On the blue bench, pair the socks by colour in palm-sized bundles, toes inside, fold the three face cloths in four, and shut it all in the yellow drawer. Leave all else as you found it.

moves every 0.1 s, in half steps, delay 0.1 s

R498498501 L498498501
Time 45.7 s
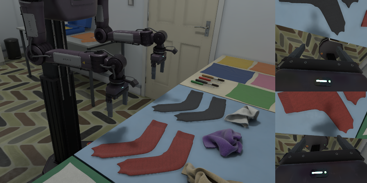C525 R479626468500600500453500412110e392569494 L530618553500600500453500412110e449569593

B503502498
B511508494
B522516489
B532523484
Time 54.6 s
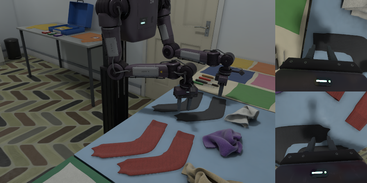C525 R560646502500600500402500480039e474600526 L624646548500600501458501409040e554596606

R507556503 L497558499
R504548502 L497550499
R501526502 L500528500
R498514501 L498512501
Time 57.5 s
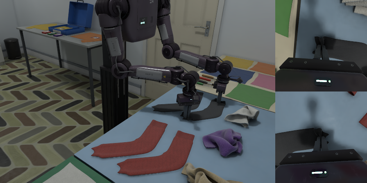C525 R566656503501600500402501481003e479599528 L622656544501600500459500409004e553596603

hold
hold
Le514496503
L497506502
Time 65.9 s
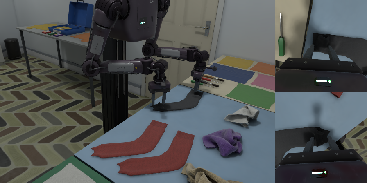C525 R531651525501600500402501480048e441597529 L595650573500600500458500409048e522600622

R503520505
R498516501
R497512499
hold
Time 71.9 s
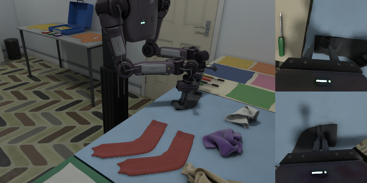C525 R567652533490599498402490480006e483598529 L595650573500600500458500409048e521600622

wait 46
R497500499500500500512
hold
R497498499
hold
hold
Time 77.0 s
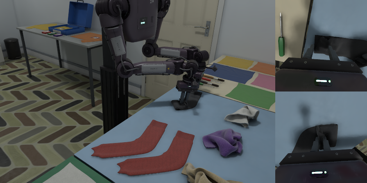C525 R567652533490599498402489480012e483598529 L595650573500600500458500409048e521600622

hold
R500498500500500500512
hold
hold
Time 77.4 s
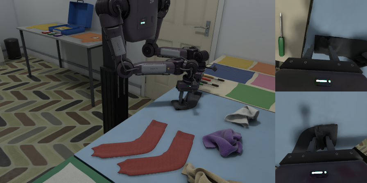C525 R567652533490599498403489480036e483598529 L595650573500600500458500409048e521600622

R497498499
R496488501501500497507
R493472500502500492500
R490462500503500486507
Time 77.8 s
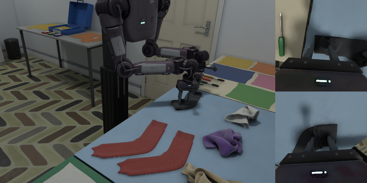C525 R567650533491600498402491480043e483598529 L595650573500600500458500409048e521600622

R486460497503500486500
R482468495500500490505
R477486494
R468498495502500499505
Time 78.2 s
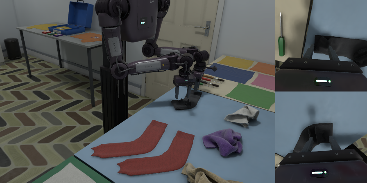C525 R564643533500600499402500480055e476600527 L595650573500600500458500409048e521600622

R458500495
R462498494
hold
hold
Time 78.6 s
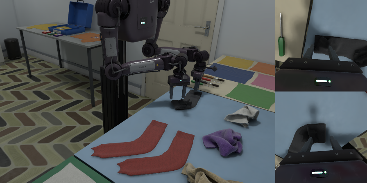C525 R556643531500600500402500480060e468600526 L595650573500600500458500409048e521600622

R500500500 L500500500
hold
R491494487500500500496 L496494498500504500500
R481486462 L490484492500510500500
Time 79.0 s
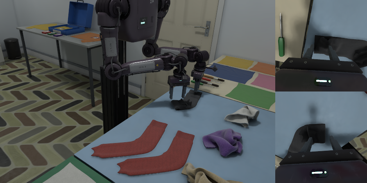C525 R556643531500600500402500480060e468600526 L595650573500600500458500409048e522600622

R475482442500500500492 L484478487499512498497
R474480438 L481480484499514498500
R473482439498500501496 L479484483500514500500
R474484440 L476484480500514500500
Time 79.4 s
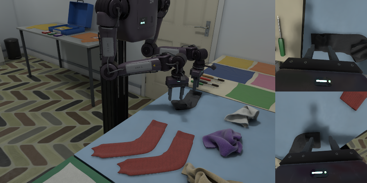C525 R551639518500600500402500481048e464600525 L592646570501600500449500414045e520600621

R475488439500500500496 L475488478500514500500
R474492438 L474492477500514500500
R474494438 L469494473500518500500
R472496434 L463498467502526499500
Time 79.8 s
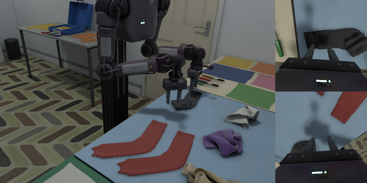C525 R546637504500600500402500480044e461600525 L587644564501600500440500420045e520599621

R470498428 L457500459501530497497
R470500424 L450500449501530497500
R468500422497500499497 L443500442502530496500
R470498421 L438500438502530496500
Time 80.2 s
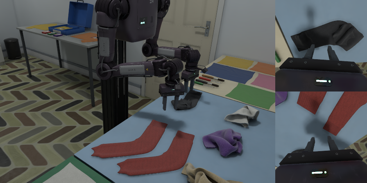C525 R540637488500600500402500480044e461600525 L576644554503600501423503436043e522600623

R470498424500500500500 L437502437501530497500
R470498428 L439502440502530499500
R475498435 L443502445502532499500
R477498445 L450504452501532497500
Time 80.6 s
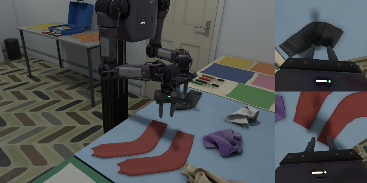C525 R533637471500600500402500480041e463600525 L563644540506600502411506456042e528600621

R482498459e517500496 L462506463501530497500
R489498474e514500500 L475506474501530497500
R495498486e511500498 L484518487501524497500
R498498497 L493542497500510500500
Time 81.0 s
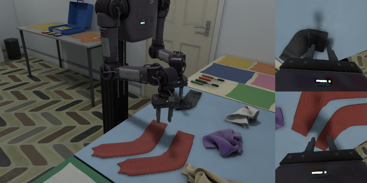C525 R530637462500600500402500480041e467600524 L556646532509600502403509478042e532600616

L499548503
R499498503 L501536502
L501522502
L499514503
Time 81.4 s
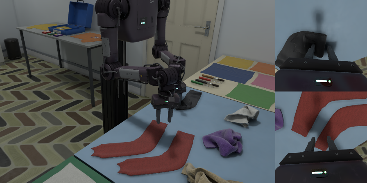C525 R530637462500600500402500480041e467600524 L555655531509600502402509480042e537600617

L499510503
hold
hold
hold
hold
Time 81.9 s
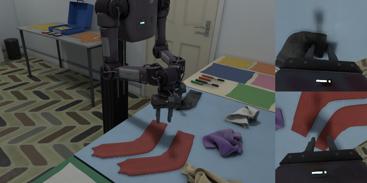C525 R530637462500600500402500480041e467600524 L555655531510600501403510480042e539600617

R501498502
R502496503
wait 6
L501508504499500503493
L503508505500500500486
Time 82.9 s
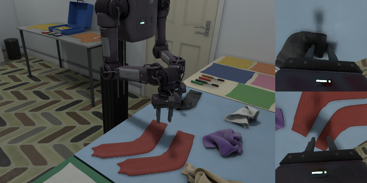C525 R530637462500600500402500480041e467600524 L556655531510600501403510480042e539600617

L505508504
L506508505500500500479
L505508507
L501510504501502502490
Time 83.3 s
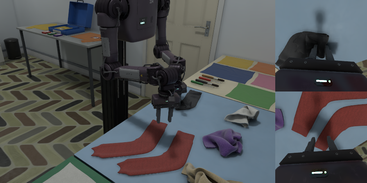C525 R530637462500600500402500480041e467600524 L557655531511599501403511480022e540600617

L501510504
L502510506500500500492
L503510505
R501500502 L503510505501500502495
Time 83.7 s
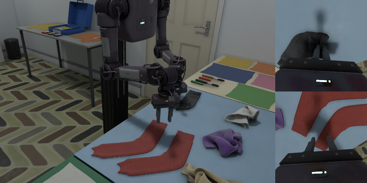C525 R530637462500600500402500480041e467600524 L558655532512599502403513480009e540600617

L503510505
L502510506500500500500
L502510506
hold
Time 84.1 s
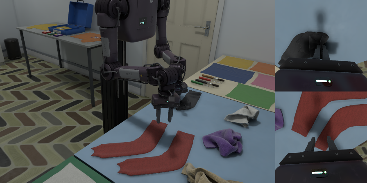C525 R530637462500600500402500480041e467600524 L558655532513599502403513480006e541600617

hold
hold
Le503498486
hold
Le504498481
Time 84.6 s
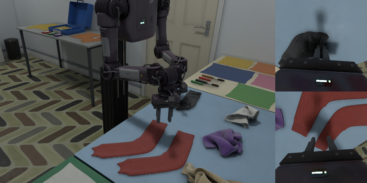C525 R530637462500600500402500480041e467600524 L558655532513599502403513480006e541600616

Le505498475
hold
Le508496480
L502506506493498507500
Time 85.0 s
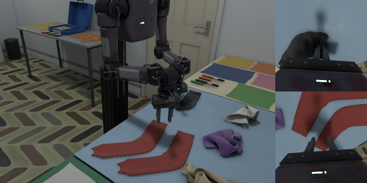C525 R530637462500600500402500480041e467600524 L558655532513599501403513480006e541600612

L502500506483498514500
L502492506476498519500
L502488503473498521500
L502484503473498521500
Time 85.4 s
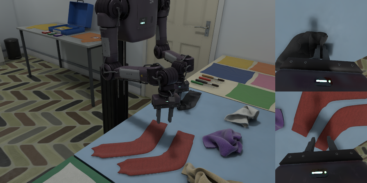C525 R530637462500600500402500480041e467600524 L559654532503599488402500478006e541600615

L502482503472498519500
L503482501472498519500
L503482501474498518500
L504482502478494518500
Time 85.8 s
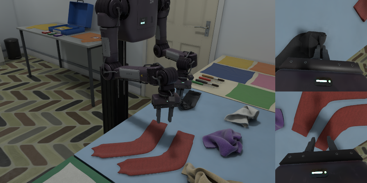C525 R530637462500600500402500480041e467600524 L559650532489594468404481479006e541600624

L509482503482488517500
L512480504485484517500e498498511
L515480507488484518500e512496518
L517480510488482518500e523496526
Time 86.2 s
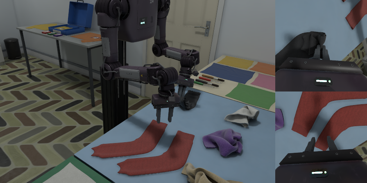C525 R530637462500600500402500480041e467600524 L562646532481587454410466473006e539600629

L520482511488482518500e523494533
L519486514487484516500e521492534
L522490514487484516500e518490536
L521494517492480517500e520490532
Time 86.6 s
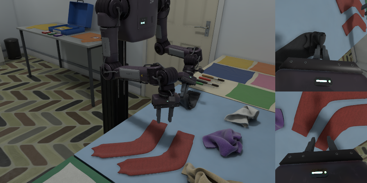C525 R531637462500600500402500480041e467600524 L566643535477579444419452466006e543599636

L524498520501478519500e525488526
L526502523505478518500e530488523
L528506527505478518500e531486525
L528508530508478519500e530484526
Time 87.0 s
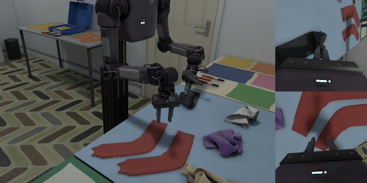C525 R530637462500600500402500480041e467600524 L572643539476576440433442453006e548596643

L528506530508476519500e529484524
L522512529506480515500e519488521
L518520526504486509500
L514526524503488508500
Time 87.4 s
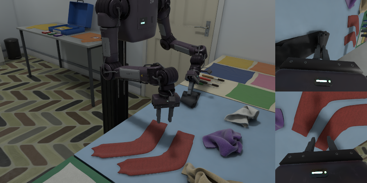C525 R531637462500600500402500480041e467600524 L578645546475576440449437441006e554593648

L511532524503490508500
L508526519503492505500
L503512508
hold
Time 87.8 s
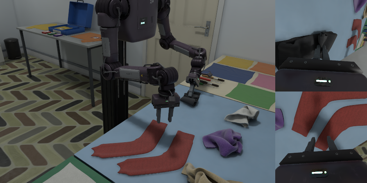C525 R531637462500600500402500480041e467600524 L580651550476576440457436436006e552592650

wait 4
L498498501500500500503
hold
L501500502500500500511
L502500503
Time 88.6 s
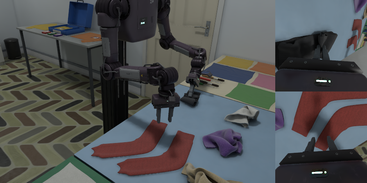C525 R531637462500600500402500480041e467600524 L580651550476576440456436437006e552592650

L501498504500500500509
L500498507
L501498509500500500507
L506486515506498498500
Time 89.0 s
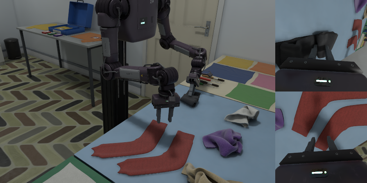C525 R531637462500600500402500480041e467600524 L581651551476576440456436436026e553592651

L511470524512496496507e526484513
L516462530515496497500e546470524
L519462535515498497500e558460531
L518474536518498495500e557460524
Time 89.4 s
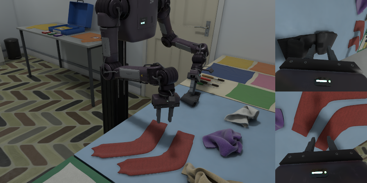C525 R530637462500600500402500480041e467600524 L583646555478581446457442431040e558588655

L515488533522496492504e551466511
L513496530524496493500e548470499
L512498528524496493500e548472492
L514498527525496490500e545474488
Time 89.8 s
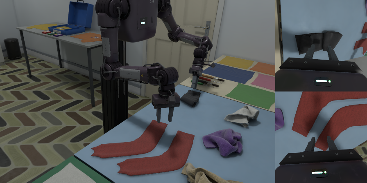C525 R531637462500600500402500480041e467600524 L587642563484590459456456421044e569580659

L514498527525496490504e544478482
L513498525524496493500e540480477
L511498524524496493500e538482474
L509498516515498494500e525488480
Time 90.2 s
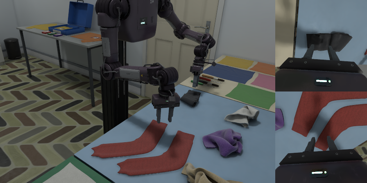C525 R531637462500600500402500480041e467600524 L591642569491597476457475413048e578575656

hold
L497500502502500499500
hold
hold
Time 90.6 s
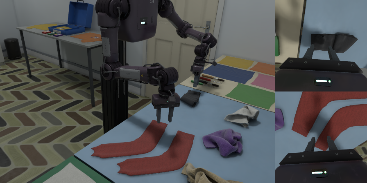C525 R531637462500600500402500480041e467600524 L592642571493598483457482411048e581573654

hold
hold
L497520507508500497494e508500490
L496542512515500494488e514500478
L497544509517500493500e517500471
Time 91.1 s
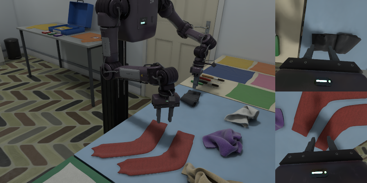C525 R531637462500600500402500480041e467600524 L592646572495599488457487411048e582573653

L497538507514500493500e516500470
L498530504508500494500e511500480
L499524503e506498491
L499520503e504498495
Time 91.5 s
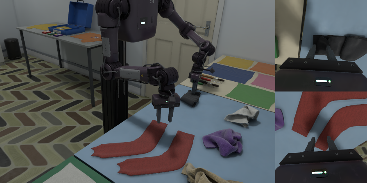C525 R531637462500600500402500480041e467600524 L592654573499600496457496410036e585573648

L498516501e505496497
L498510501
hold
hold
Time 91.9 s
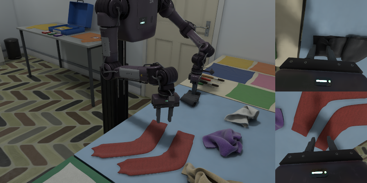C525 R530637462500600500402500480041e467600524 L592656573499600496457496410036e586572648

hold
L497510499501498502490
L496510498503498501490
L495510496502500499490
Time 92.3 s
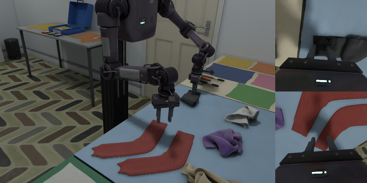C525 R530637462500600500402500480041e467600524 L592656573499600496457496410036e586572648

L495510496502500499490
L494510499503500501490
L493510497503500501490
L494512499503500501493
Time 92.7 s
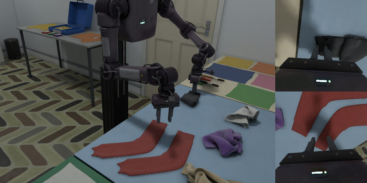C525 R530637462500600500402500480041e467600524 L591656571499600496457496410017e586573646

L494512499502500499492e506498491
L494510499502500499495
L493512497503500501495
L493512497
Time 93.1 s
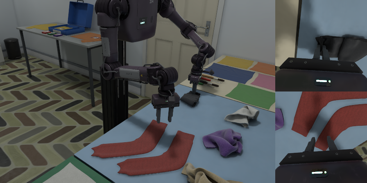C525 R530637462500600500402500480041e467600524 L591656570500600497457497410006e587572645

L493512497
L493512497
hold
hold
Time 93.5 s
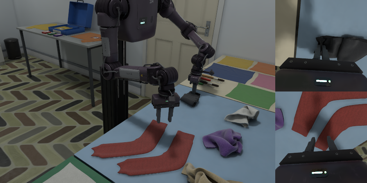C525 R530637462500600500402500480041e467600524 L591656569500600498457498410006e588573643

L492492496503500501500e509496484
L488474489506502498500e520488469
L488464482508502497500e529478458
L488462482508502497500e541460450
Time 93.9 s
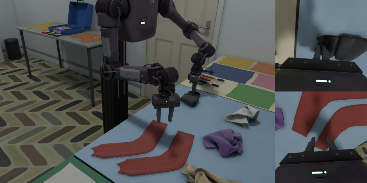C525 R531637462500600500402500480041e467600524 L589652567501600501456501410005e590571640

L488468482509504496500e546448444
L486472480509504496500e540448438
L485476474508502497500e532452434
L482478471508502497500e526456431
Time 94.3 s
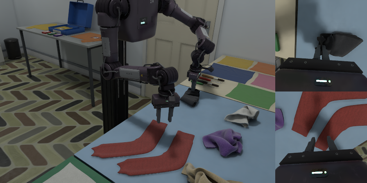C525 R530637462500600500402500480041e467600524 L587646563504600507454508411005e599561629

L483482468508504497500e516462428
L483486468507504495500e508468431
L488492482e504480456
L495496496502500499500
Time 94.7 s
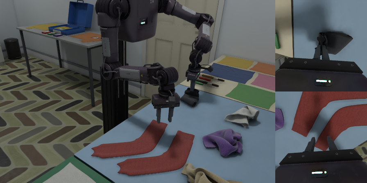C525 R531637462500600500402500480041e467600524 L583642556507599512453513413005e603553614

hold
hold
L489504484509506496500e495484443
L479506466519512492500e485466389
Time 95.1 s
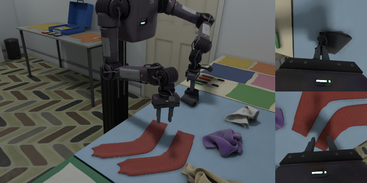C525 R531637462500600500402500480041e467600524 L583642556507599513453515413005e603552612

L480506460522514490500e472462378
L482508466520512491500e462472392
L486512476516510491500e458484410
L490516482514508493500e457498430
